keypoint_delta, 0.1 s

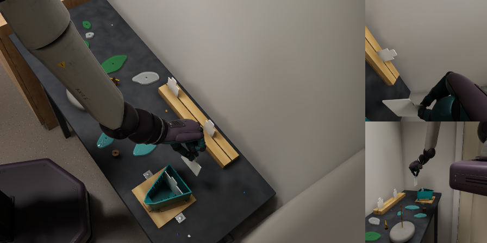R 107 775 327, 41 84 -36, 79 -14 59, 0, tips 15 39 125, 17 52 126, 7 45 65, -10 41 59, -22 41 53. Camera 1774, 9 88 47, 99 -10 0

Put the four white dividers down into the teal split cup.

R458505466496503501496504501t501510497i501493498m500500500r500499500l500500500
